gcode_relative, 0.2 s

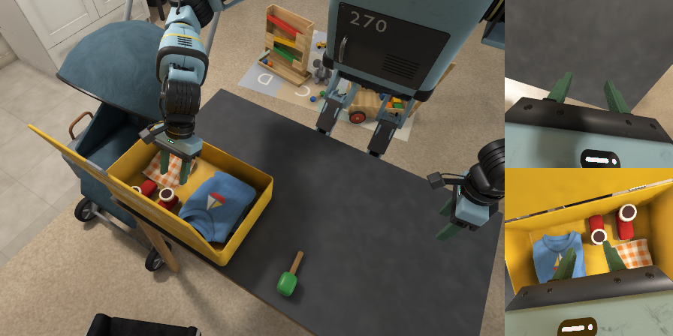R 617 -308 141, 43 0 -90, 0 -100 0, 50. L 405 303 151, 9 0 -100, -99 -9 -9, 60. Base. Camera 888 90 806, -48 -30 -82, -52 85 0

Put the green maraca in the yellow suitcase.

T1 G91 G1 X-5.1 Y16.5 Z8.8 A0.2 B0.0 C0.2 S46.5
